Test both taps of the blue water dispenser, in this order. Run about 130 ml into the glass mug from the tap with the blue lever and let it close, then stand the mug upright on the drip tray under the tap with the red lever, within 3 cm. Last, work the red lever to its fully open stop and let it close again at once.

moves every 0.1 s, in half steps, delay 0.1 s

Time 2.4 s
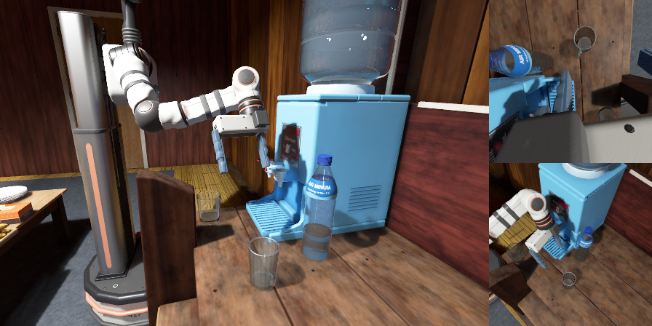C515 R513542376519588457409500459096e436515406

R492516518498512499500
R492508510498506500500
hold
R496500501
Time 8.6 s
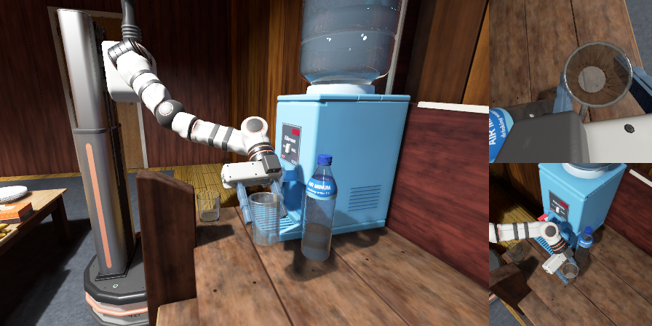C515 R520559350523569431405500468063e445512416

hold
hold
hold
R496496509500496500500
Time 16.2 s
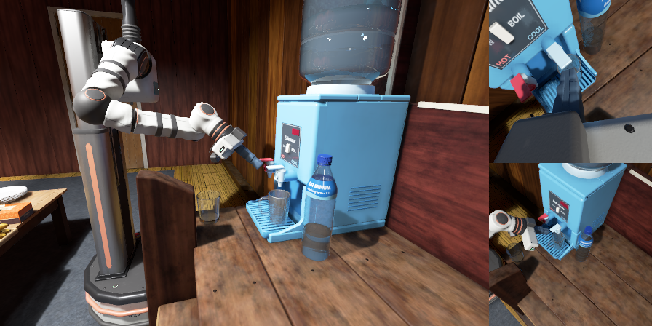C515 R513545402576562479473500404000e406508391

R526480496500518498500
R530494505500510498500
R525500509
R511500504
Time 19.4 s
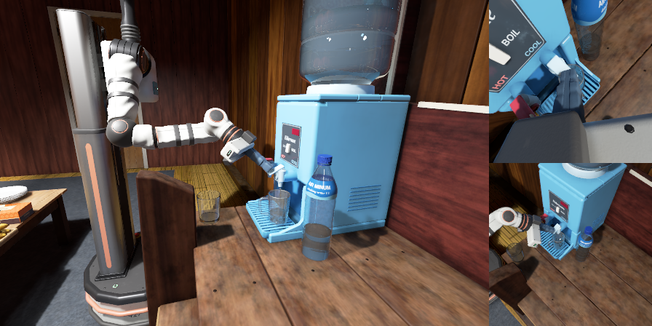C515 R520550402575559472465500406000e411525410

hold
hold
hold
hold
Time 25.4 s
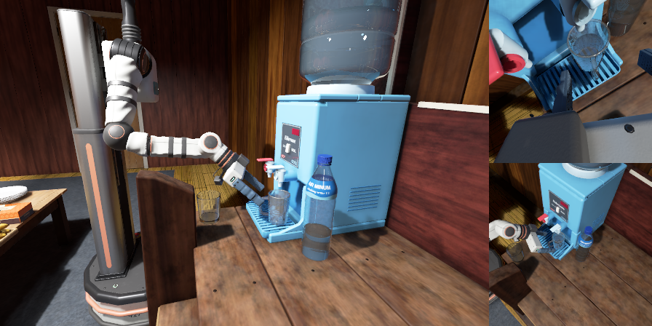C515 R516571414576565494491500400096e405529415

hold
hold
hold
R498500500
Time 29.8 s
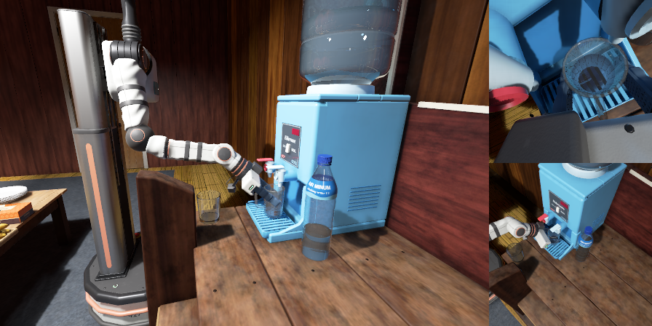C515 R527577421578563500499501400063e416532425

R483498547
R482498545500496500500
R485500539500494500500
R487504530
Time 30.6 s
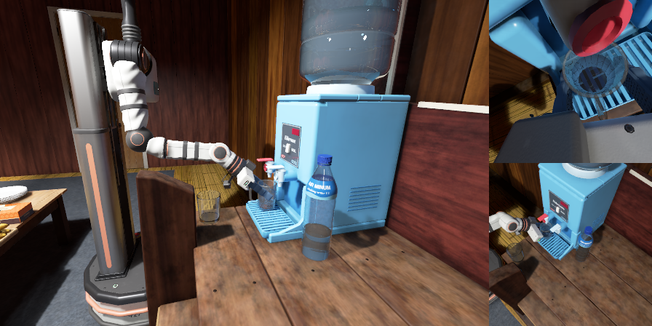C515 R523579434578562504504501400063e411534434

hold
hold
R496502501500500500533
hold
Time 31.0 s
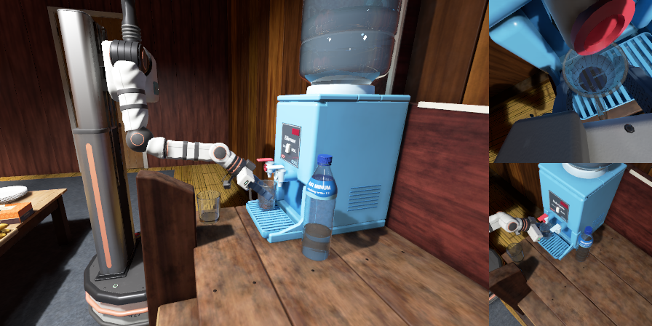C515 R522579434578562503504500400063e411534434

hold
R498500500
hold
hold
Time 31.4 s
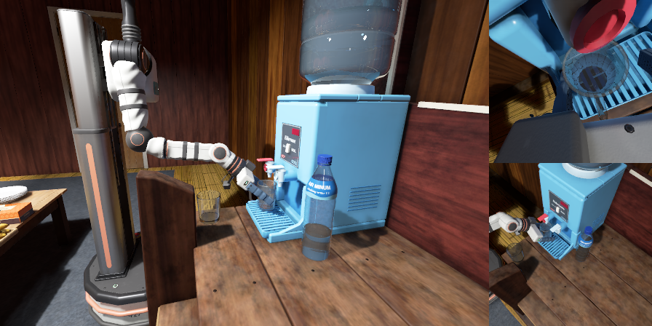C515 R522579434578562503504500400096e411534434

hold
hold
hold
R490498509
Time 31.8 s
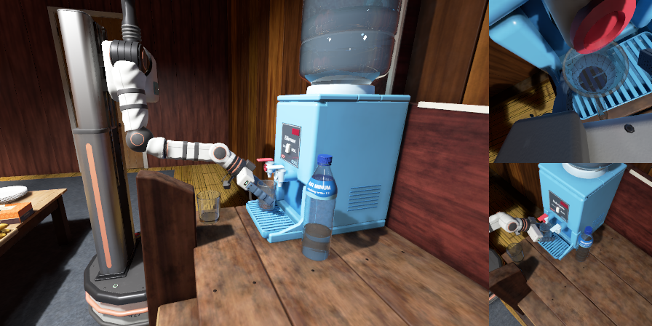C515 R522579434578562503504500400096e411534434

R479492517
R460478514
R445464503
R442448491500504498500
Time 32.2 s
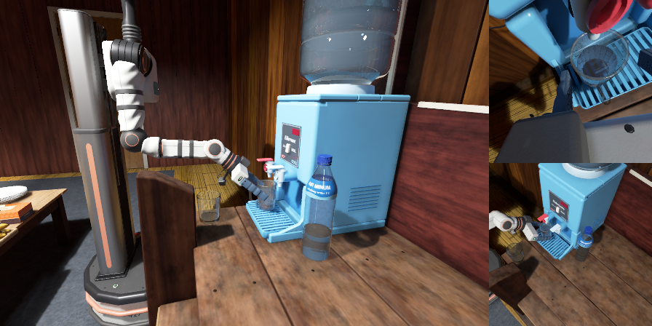C515 R516576436578562503504500400096e406535435

R448434482500508498460
R467418467501514496460
R485408456501520494460
R495408454499522494460
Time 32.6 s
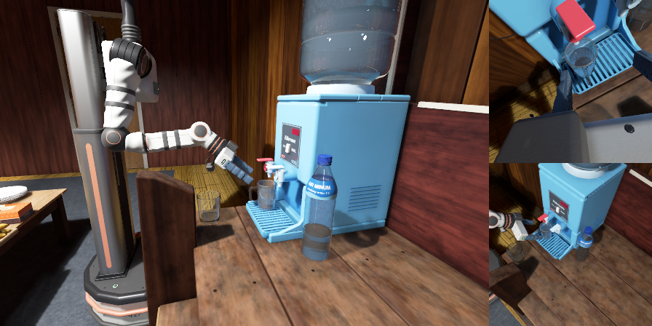C515 R507557429580560494493500400065e395532425

R500416459499520494460
R514440474499516496460
R530466489500510498465
R533488500
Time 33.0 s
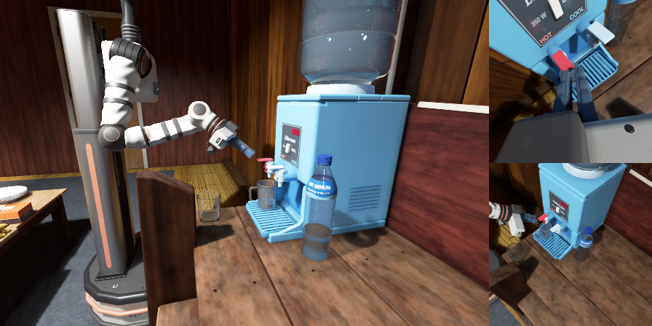C515 R511543424580558485481500402000e402531420

R526500506
R514502505500500498500
hold
hold
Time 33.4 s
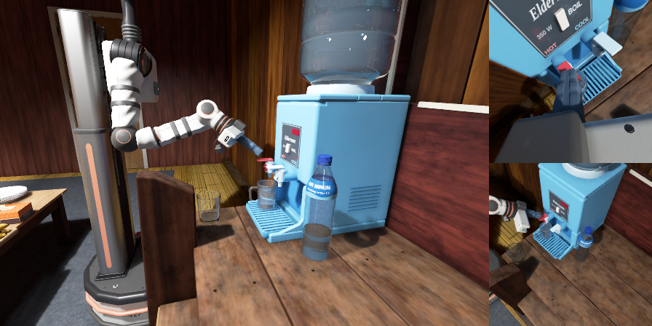C515 R515543424580558484481500402000e405532424

hold
hold
hold
R498500499
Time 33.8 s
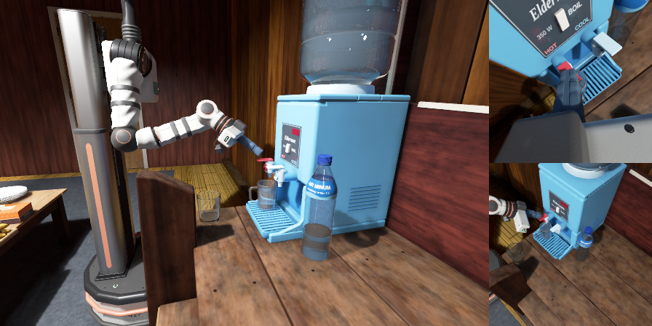C515 R515543424580557484481500402000e405532424

hold
R498500499
hold
hold
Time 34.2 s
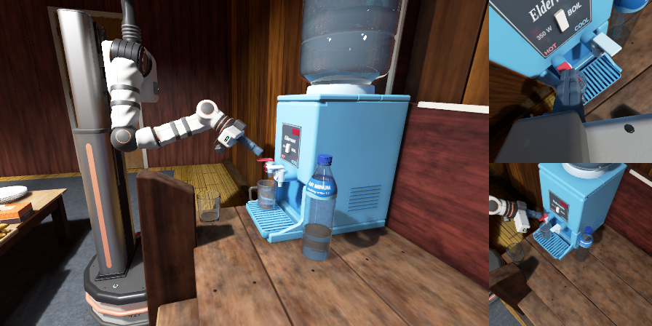C515 R515543424580557484481500402000e405532423

R494510499
R493518498
R496522499
R496520501
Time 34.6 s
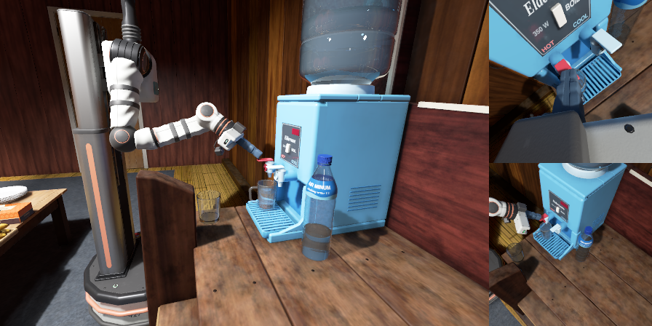C515 R514546424580557484481500402000e404532423

R496514501
hold
hold
hold
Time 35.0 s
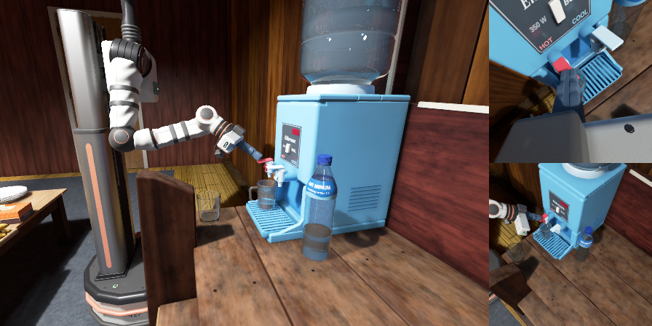C515 R514547424581557484481500402000e404532424

R502528501
R507546502
R505536503
hold
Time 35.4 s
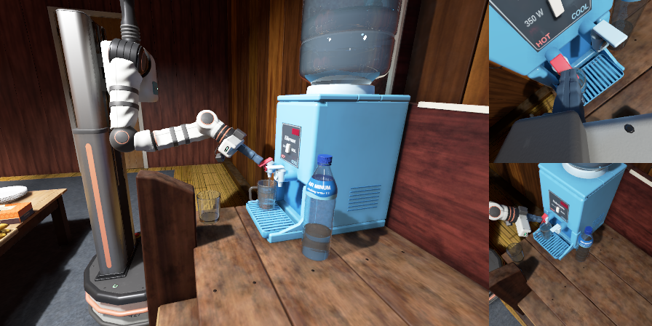C515 R515550424582555484481500402000e404533426

hold
R500528502
R500522500
R496504499
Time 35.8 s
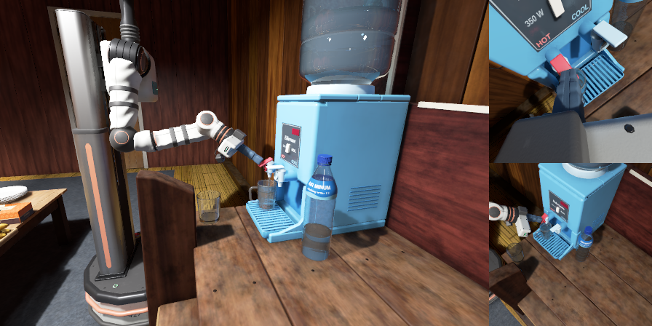C515 R515550424582555484481500402000e403533426

R491482498
R489464498
R489466498
R478478495
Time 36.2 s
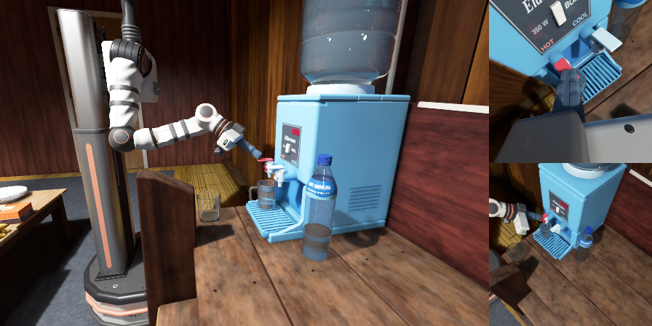C515 R514544424580557484481500402000e404532422

R465482492500500500540
R454472486500500500540
R449462483500500500540
R460466487500500500540
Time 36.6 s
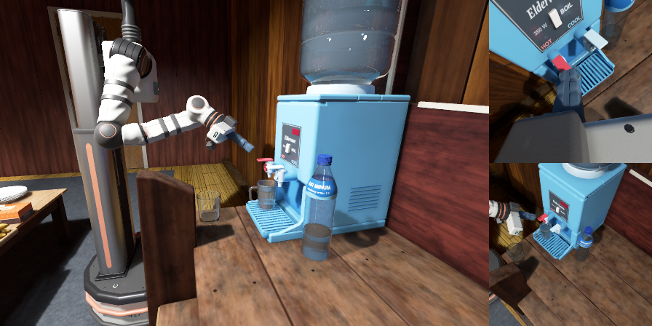C515 R505538421580558484480500402000e398524408

R477476491500500500540
R488488495500500500540
R495496497500500500540
R495498497498500500540
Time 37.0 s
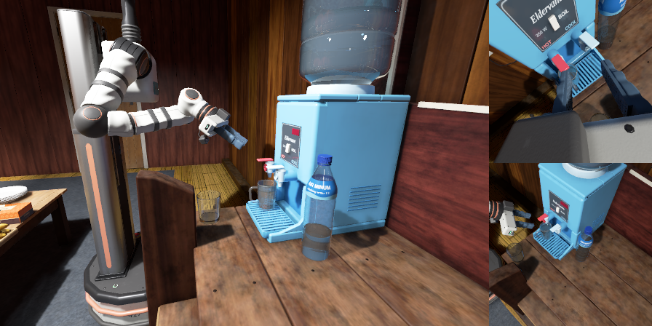C515 R502535421580558484480501402061e398517399

R495500497498500500535
R495500497500500498500
hold
hold
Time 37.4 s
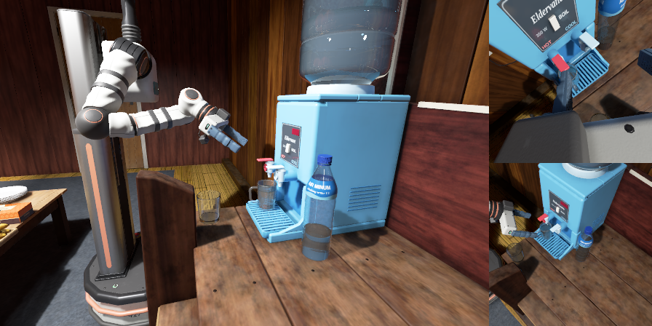C515 R502534421580557484480500402096e397518401

hold
hold
hold
hold
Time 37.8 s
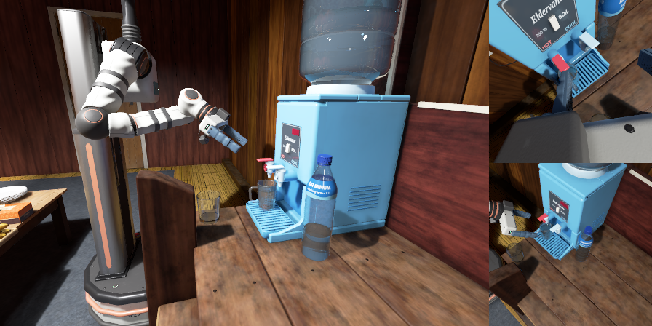C515 R502535421580557484480500402096e397518401

hold
hold
hold
hold
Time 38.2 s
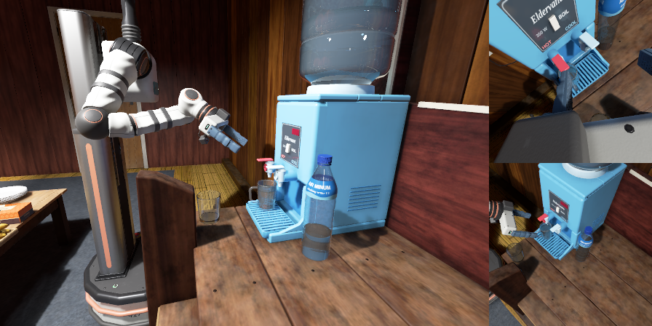C515 R502535421580557484480500402096e397518401

hold
hold
hold
hold
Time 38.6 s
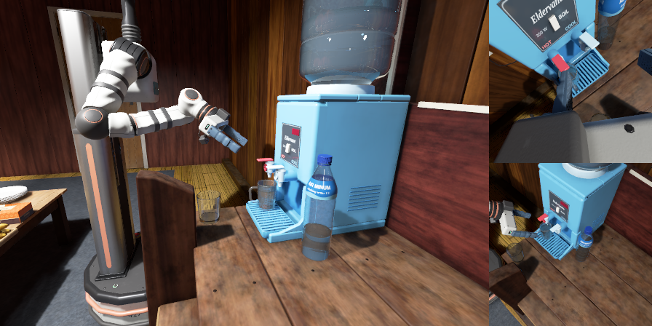C515 R502535421580557484480500402096e397518401

hold
hold
hold
hold
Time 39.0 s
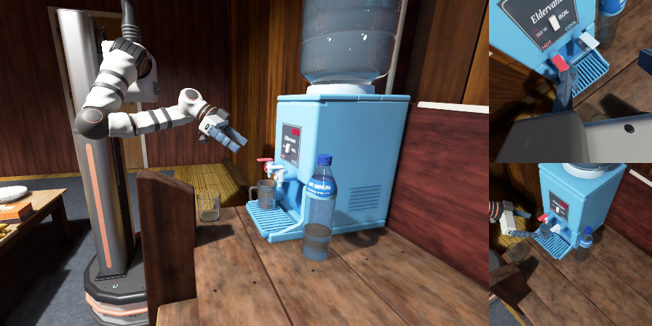C515 R502535421580557484480500402096e397518401

done
